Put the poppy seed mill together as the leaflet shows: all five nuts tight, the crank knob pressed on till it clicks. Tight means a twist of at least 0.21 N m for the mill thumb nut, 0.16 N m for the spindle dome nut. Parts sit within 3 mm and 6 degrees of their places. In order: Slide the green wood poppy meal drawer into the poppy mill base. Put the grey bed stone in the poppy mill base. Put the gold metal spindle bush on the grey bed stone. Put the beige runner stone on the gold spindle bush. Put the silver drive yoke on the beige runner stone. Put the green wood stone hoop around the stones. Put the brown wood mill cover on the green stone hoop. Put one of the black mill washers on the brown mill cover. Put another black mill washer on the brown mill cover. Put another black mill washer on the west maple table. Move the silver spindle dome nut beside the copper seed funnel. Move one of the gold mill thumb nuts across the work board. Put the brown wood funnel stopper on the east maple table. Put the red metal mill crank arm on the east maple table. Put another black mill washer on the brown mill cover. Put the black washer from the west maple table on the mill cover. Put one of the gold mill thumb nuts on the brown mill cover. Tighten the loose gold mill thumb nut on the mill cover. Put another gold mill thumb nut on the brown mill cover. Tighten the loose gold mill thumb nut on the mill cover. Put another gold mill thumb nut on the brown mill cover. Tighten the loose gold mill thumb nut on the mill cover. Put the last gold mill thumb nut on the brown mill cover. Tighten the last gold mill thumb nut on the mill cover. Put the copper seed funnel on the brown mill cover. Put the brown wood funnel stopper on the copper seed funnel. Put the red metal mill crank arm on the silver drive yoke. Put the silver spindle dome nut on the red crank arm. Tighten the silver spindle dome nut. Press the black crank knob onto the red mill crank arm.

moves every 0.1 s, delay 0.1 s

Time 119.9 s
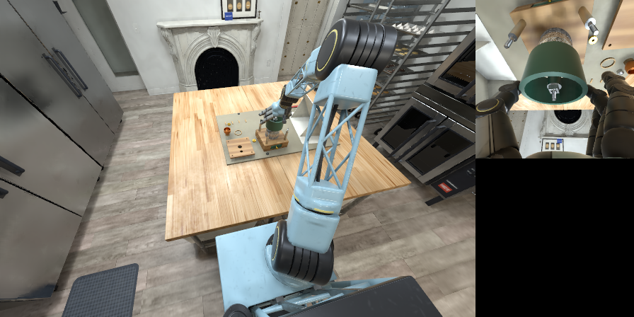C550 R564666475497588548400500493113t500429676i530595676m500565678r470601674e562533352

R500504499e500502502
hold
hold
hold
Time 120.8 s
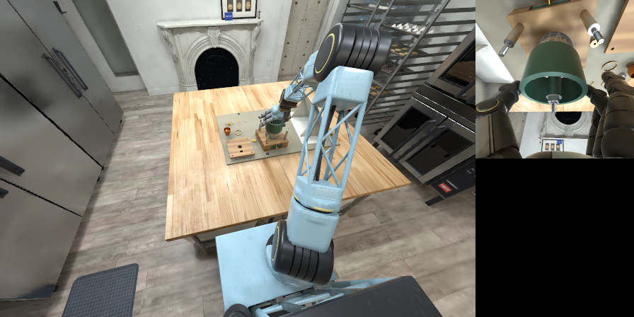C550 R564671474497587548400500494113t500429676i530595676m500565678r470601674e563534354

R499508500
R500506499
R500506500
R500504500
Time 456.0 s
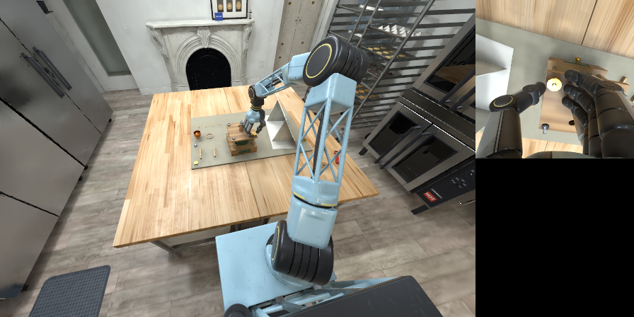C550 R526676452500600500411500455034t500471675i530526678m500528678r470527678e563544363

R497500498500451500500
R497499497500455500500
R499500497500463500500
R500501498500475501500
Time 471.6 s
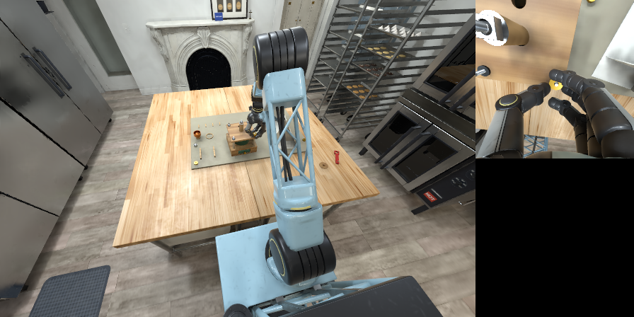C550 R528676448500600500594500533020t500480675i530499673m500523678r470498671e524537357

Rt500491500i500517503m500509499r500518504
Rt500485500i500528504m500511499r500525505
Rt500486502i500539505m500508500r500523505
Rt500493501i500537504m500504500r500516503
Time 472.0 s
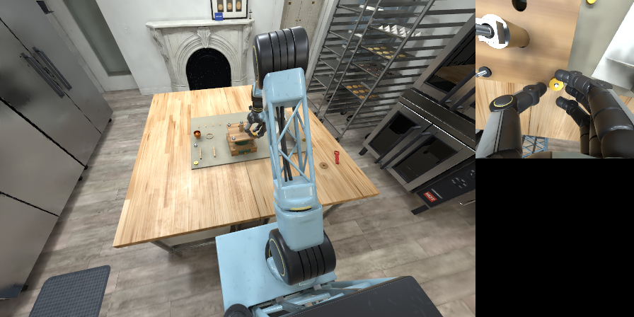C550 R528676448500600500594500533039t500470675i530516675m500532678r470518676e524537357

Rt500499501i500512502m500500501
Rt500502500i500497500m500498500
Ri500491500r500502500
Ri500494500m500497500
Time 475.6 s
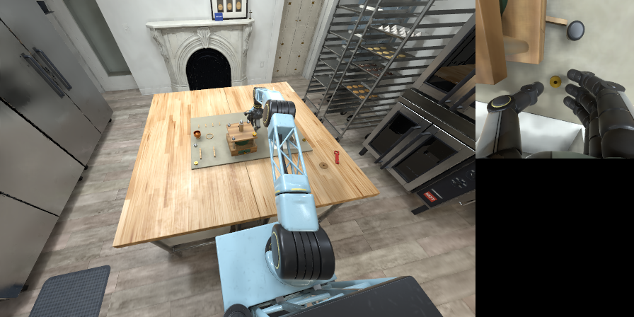C550 R532707503495600498470500595041t500467676i530531678m500531678r470530678e543601395

R500518500
R500512499
R500505500
Rr500501501
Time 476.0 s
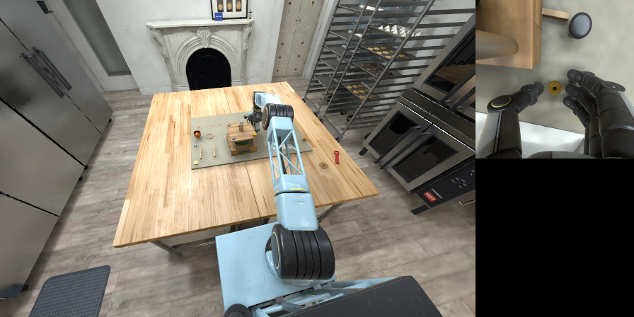C550 R532713504495600499470500595041t500467676i530531678m500531678r470530677e542606396

Rr500501501
hold
Rr500502501
Rr500502502
hold
Rt500500501r500503502
hold
Rr500504502
Rt500502500i500499500m500498500r500500501
Rt500505500i500495501m500494500r500496501
Rt500506500i500492500m500491500r500495500
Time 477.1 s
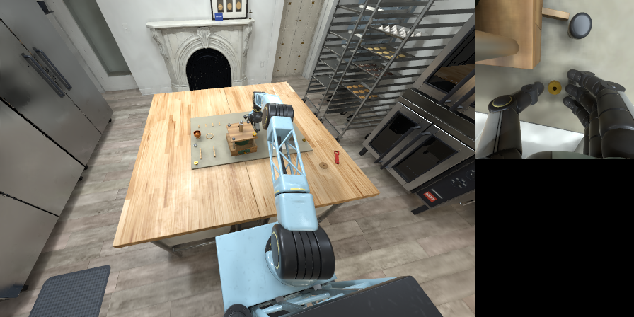C550 R532713504496600499470499595040t500467676i530531678m500530678r470529678e542606396

Rt500506500i500495500m500495500r500495500
Rt500506500i500494500m500495500r500494500
Rt500505500i500495500m500496500
Rt500501500m500497500
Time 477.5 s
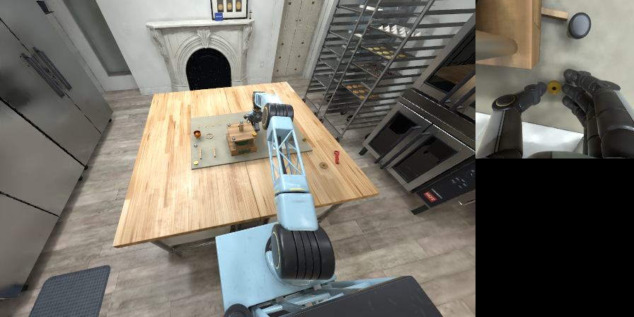C550 R532713504496600500469499595026t500474676i530524678m500523678r470527678e542606396

Rm500499500r500494500
Rr500493499
Rt500505498i500498499m500497499r500497499
Rt500510497i500496499m500495498r500495498
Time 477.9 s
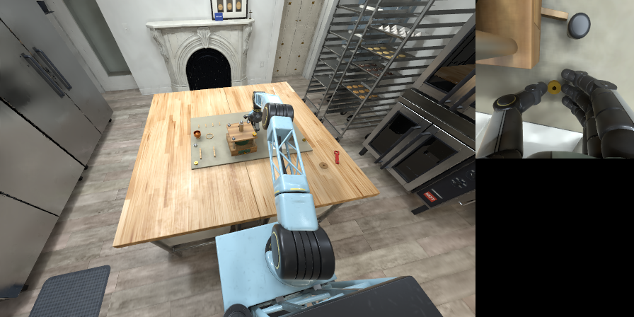C550 R532713504496600500469499595025t500474677i530520678m500522679r470527679e542605396

Rt500514495i500494498m500493497r500493497
Rm500492498r500492498
Rt500510497m500490497
Rt500508498
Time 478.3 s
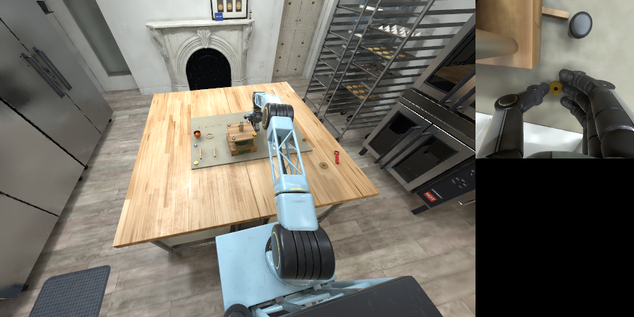C550 R532714504496600499470499595022t500479675i530515676m500524678r470522677e542606396

Rm500490498
Rt500507498
R500502499t500505498i500501500m500491498r500501500
R500497499t500504499m500492498r500502501
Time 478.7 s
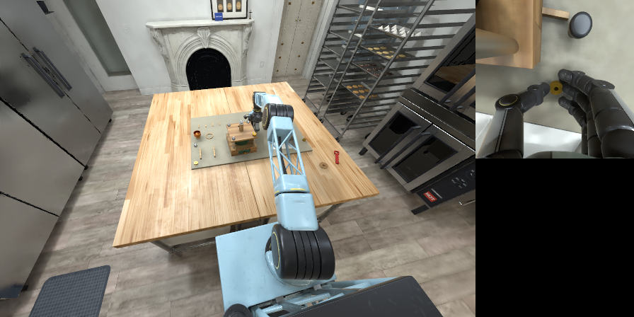C550 R532713504495600499470499595022t500479675i530514676m500524679r470519676e542606396

R500490499t500503499i500502501
R500478500m500490497
R500467500
R500457499
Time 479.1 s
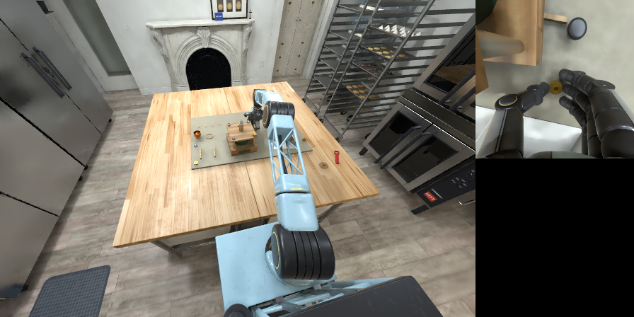C550 R532707503495600499470500595022t500478675i530516677m500524679r470521677e542603395

R499449499500499500500m500491498
R499444499500495500500
R498445498499490500500
R497449495499480500500t500503499
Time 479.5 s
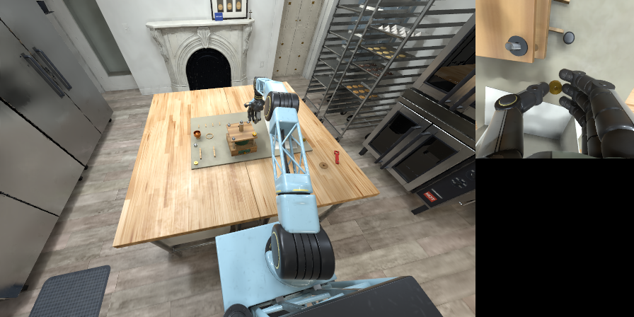C550 R532686503495600499465499594022t500478675i530516677m500524679r470521677e543591392

R495455493499471500500m500493498
R494466492500466500500r500501500
R494480492500463500500m500492497
R493490491499462500500
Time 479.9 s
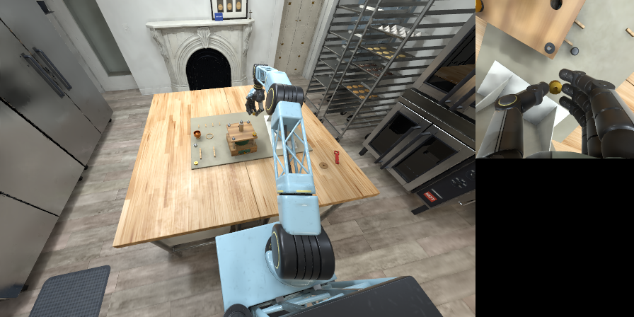C550 R530669500496600497429499571023t500478676i530516677m500523679r470521677e543582389

R493495490499462500500t500504499
R492496491500462500500t500505499m500492498r500499500
R493495491500462500500t500506499
R493496491500462500500t500506498
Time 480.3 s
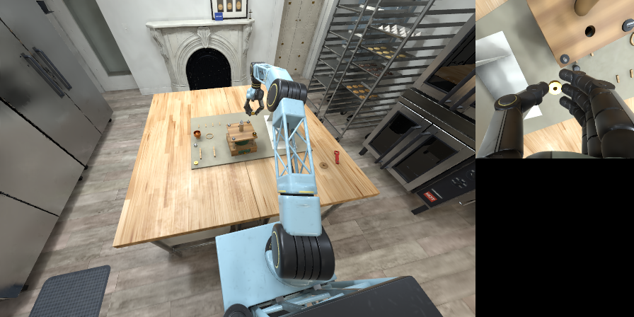C550 R527667496499600495402500522023t500477676i530516677m500523679r470521677e544578387

R493497491500463500500e506491496
R493496491500463500500t500504499m500492498
R493496491500462500500t500502499m500493497r500501500
R492496491500462500500m500493498
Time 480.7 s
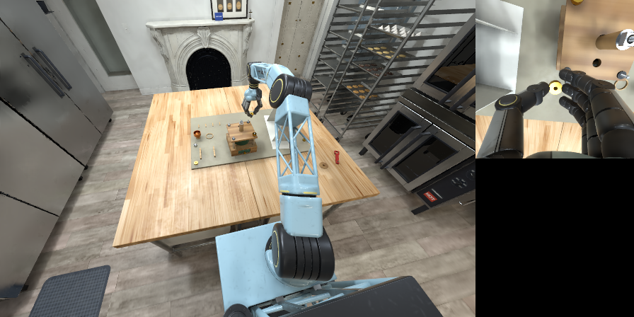C550 R524665492502600495406500466023t500478676i530516677m500523679r470521677e546574385

R492497491500463500500i500501500
R494497491500464500500t500504499m500493498
R494498491500464500500t500505499i500500501m500492498
R494499492500466500500t500506498i500499500r500499500
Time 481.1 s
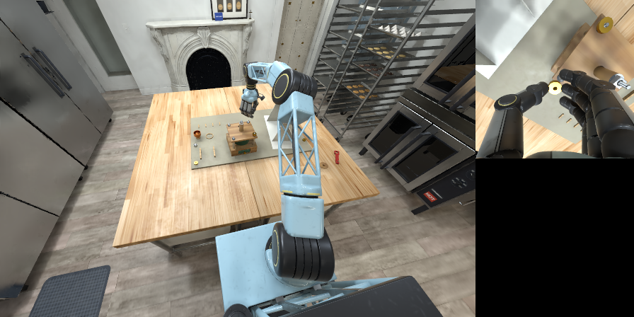C550 R521664489504600497437500422023t500477676i530517677m500523679r470522677e548569383

R494501493500469500500
R496505494500477500500m500493498
R498508496500485500500t500504499
R499506498500492501500i500501500r500501500
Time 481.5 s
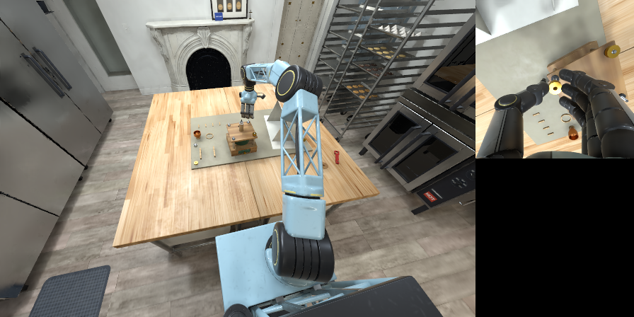C550 R519665486505600499473500404022t500477676i530516677m500523679r470521677e550566381

R499502499t500503499m500493498
hold
hold
Rm500492497
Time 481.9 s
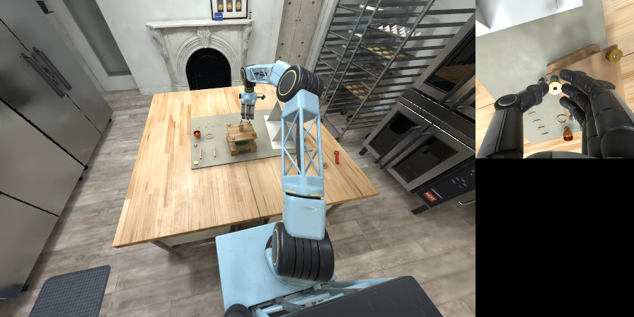C550 R519666486505600499478500402023t500477676i530517677m500523679r470522677e551566381

Rt500504499
Rt500505499i500499500
Rr500499500
Rt500506498
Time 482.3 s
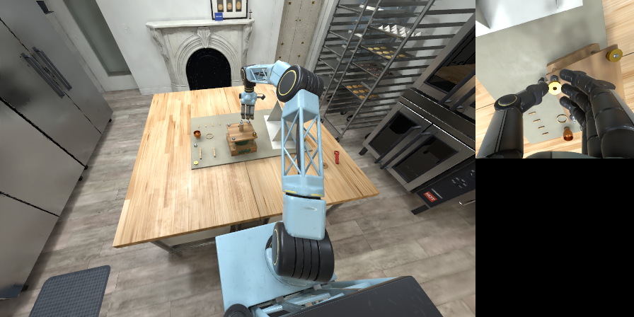C550 R519666486505600499478500403023t500477676i530516677m500522678r470522677e551566381

Rm500493498
R500501500t500504499i500501500m500494498r500501500
R499506500
R499511500
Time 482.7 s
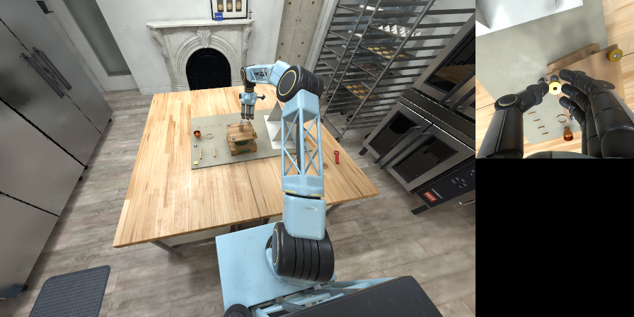C550 R518667486505600499478500403023t500477676i530516677m500523679r470521677e551566381

R499511500
R499508500m500493498
R500506499
R500506499
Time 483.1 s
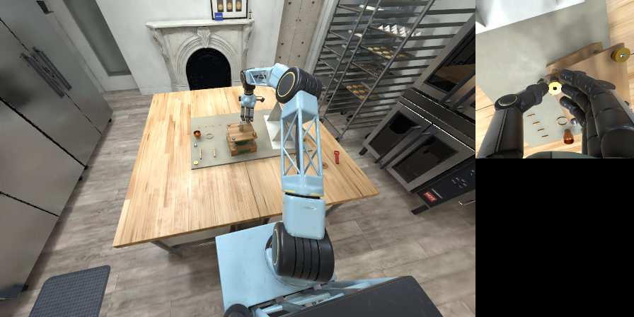C550 R518671486505600499478500403023t500477676i530517677m500523679r470522677e551568382

R501504500
hold
hold
hold
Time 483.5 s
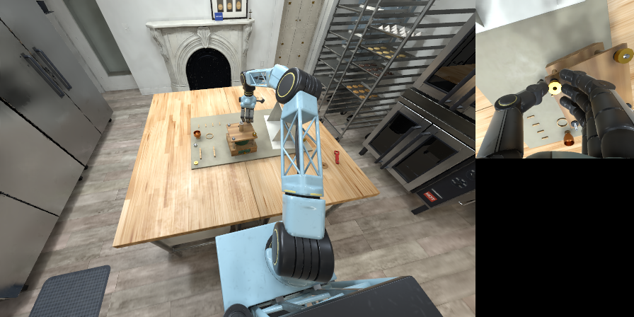C550 R518673486505600499478500403023t500476676i530517677m500522679r470522677e551569382

hold
hold
hold
R500503500
R499506500
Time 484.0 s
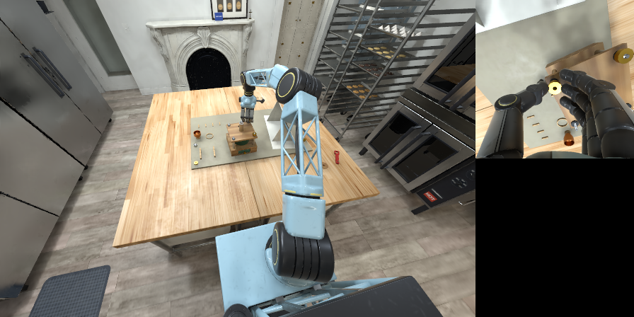C550 R518673486505600499478500403023t500476676i530517677m500522679r470522677e551569382

R499507500
R500506500
hold
R500502499
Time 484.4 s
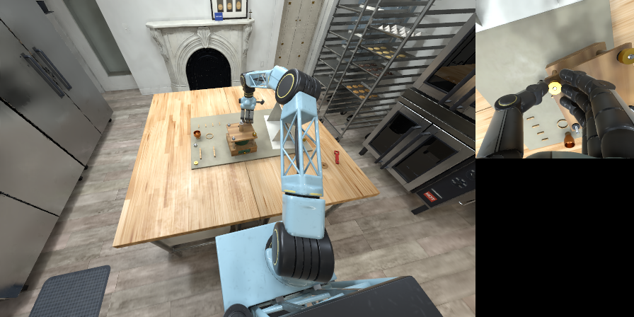C550 R518675486505600499478500403022t500476676i530517677m500522678r470522677e551570383

hold
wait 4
R500502499500505500500
R500502499500513500500
R500502499500527501500
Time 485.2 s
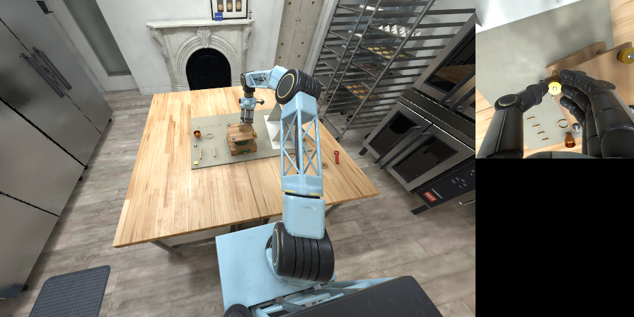C550 R518675486505600499475500403022t500476676i530517677m500522678r470522677e551569383

R500501500501540502500
R501500500501546502500
R500500499501546501500
R500500499501546501500
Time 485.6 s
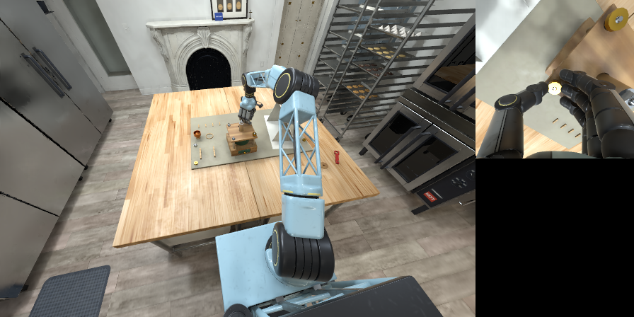C550 R518675486502600499430500428022t500476676i530517677m500521678r470522677e548568382

R500500499501546501500
R500500499501546501500
R500500500500546500500
R500500500500547500500
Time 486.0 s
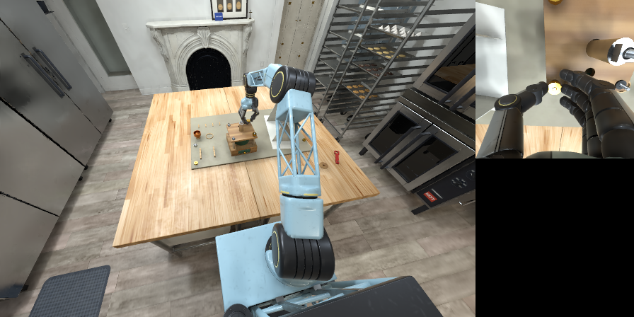C550 R518675486500600500401500488022t500476677i530517677m500521678r470522677e544565381

R499500500500547500500
R499500499500546500500
R499500499500546500500m500496499
R499500499500546500500
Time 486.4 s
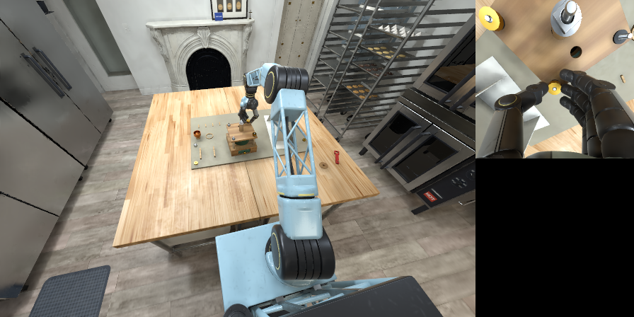C550 R518675486500600500416500554022t500476677i530517677m500521678r470522677e537564380

R499500499499546500500
R499500500499546500500
R499500500500546500500
R499500500500546500500
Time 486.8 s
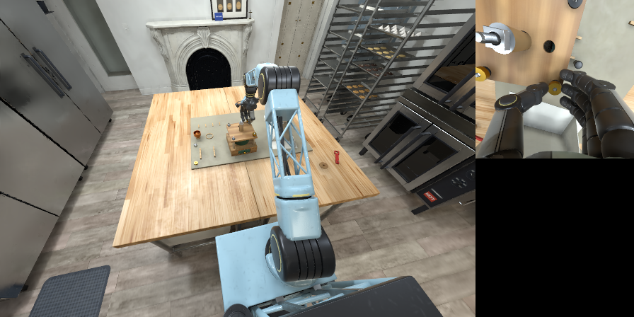C550 R519675485500600500469500595022t500476677i530517677m500522678r470522677e531563379

R499500500500546500500
R499501500499546500500
R498500499500546500500
R499501500500546500500t500503499
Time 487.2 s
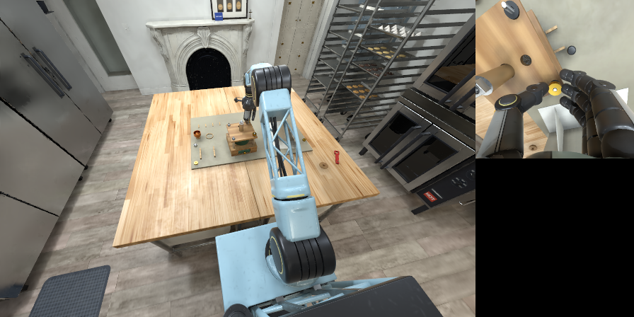C550 R518675486500600500536500593022t500477676i530517677m500522679r470522677e525564379

R499501500500546500500
R500501499499546500500
R499501499499546500500
R499501499500546500500
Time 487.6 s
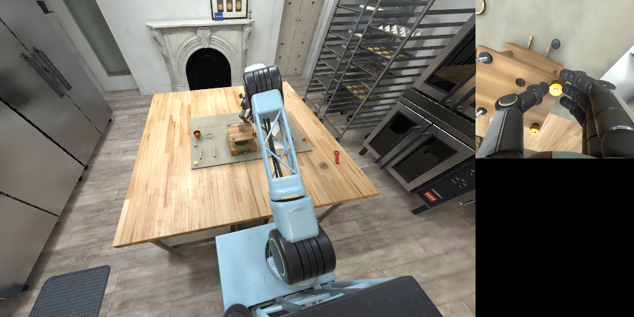C550 R518675486500600500587500550023t500477676i530517677m500524679r470522677e519565378

R499501499500546500500
R499501499499546500500
R498501499499546500500
R498501499500546500500
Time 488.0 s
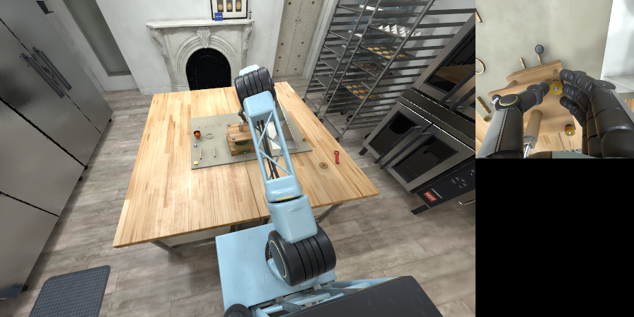C550 R518675486500600500599500483023t500478676i530517677m500524679r470522677e513567378

R498501499500545500500
R498501500500540500500
R499501500500533500500
R499500500500519500500
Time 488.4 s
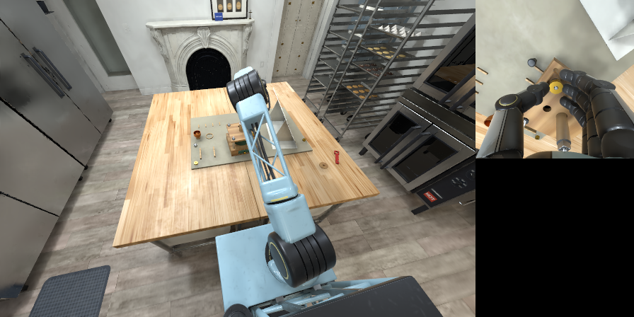C550 R518675486500600500569500427023t500478676i530517677m500524679r470522677e507569377

hold
R500501500499501500500
hold
hold
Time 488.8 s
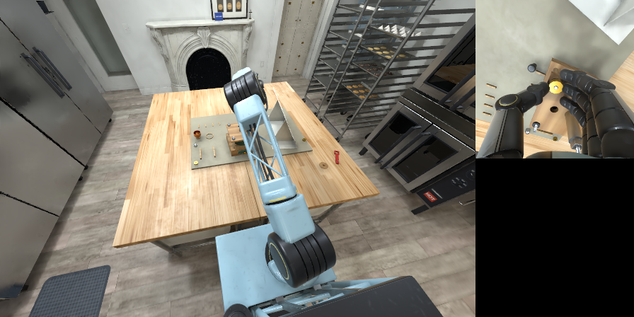C550 R518675486500600500554500416023t500478676i530517677m500524679r470522677e506570377

R499500500500498500500m500495498
R499501500500497500500t500501500m500498500
R499501500500494500500t500499500m500501500
R500500500501490500500i500501500r500501500
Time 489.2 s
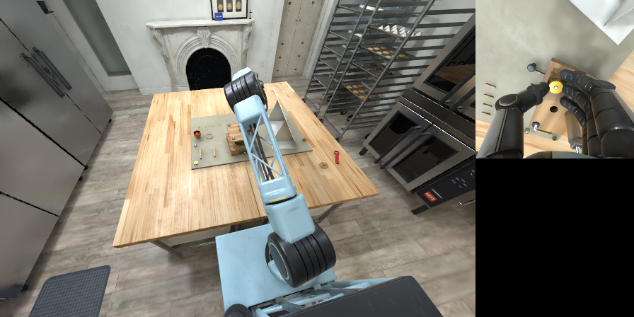C550 R518675486500600500556500417023t500478676i530517677m500524679r470522677e506570377

R500500500501485500500t500498500i500502500m500501500r500502500
R500500500500480500500t500498500
R501500500500470500500t500496500i500504500m500503500r500504500
R501500500500460500500t500493500i500509500m500506499r500507500
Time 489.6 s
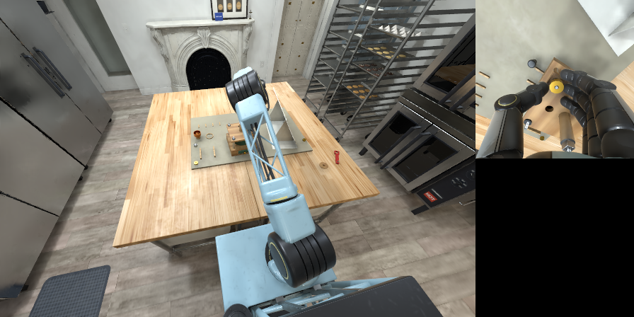C550 R518675486500600500572500430026t500476676i530518677m500526679r470524677e507569377

R501499500500456500500
R500499500500455500500i500507501m500502499r500503501
R500500500500455500500m500499500
R500500499500454500500m500498500r500499501
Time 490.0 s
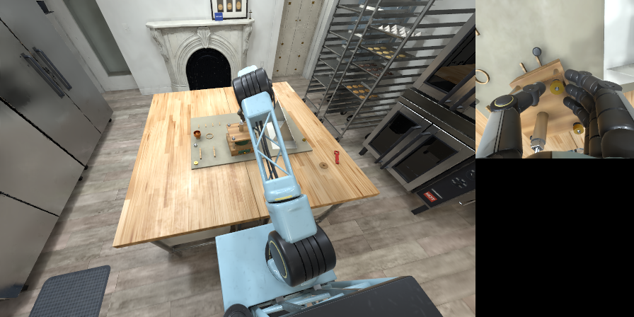C550 R518675486500600500599500485038t500470676i530527678m500531678r470530677e513567378

R501499499500454501500m500498500
R501499500500453501500r500499500
R501500500500453500500
R500500500500453500500
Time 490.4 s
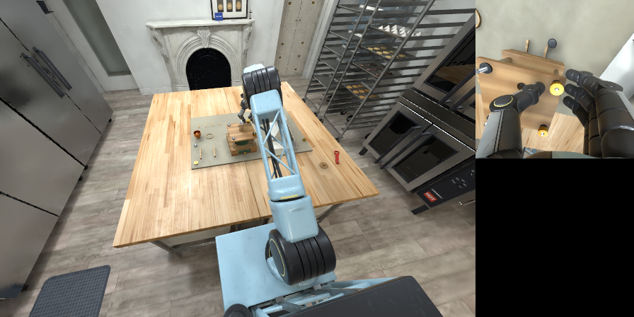C550 R518675485500600500586500551036t500470676i530528678m500529678r470529678e519565378

R500500500500454500500
R501499500500454500500
R501500499500453500500
R501500499500453500500
